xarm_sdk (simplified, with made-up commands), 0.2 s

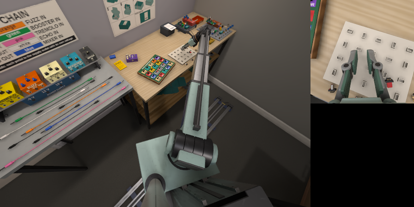R 910 -376 87, 39 49 -78, 75 -66 -4, 20. Base. Camera 18 152 790, 47 -13 -87, -27 -96 0
arm.set_servo_cartesian([909.6, -375.6, 87.0, -177.2, -38.3, 46.9])
arm.set_gripper_position(175)
base.move(0.0, 0.0, 0.0)

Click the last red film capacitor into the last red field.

arm.set_servo_cartesian([908.8, -430.4, 83.0, -177.8, -50.8, 48.4])
base.move(0.1, -0.2, 0.0)
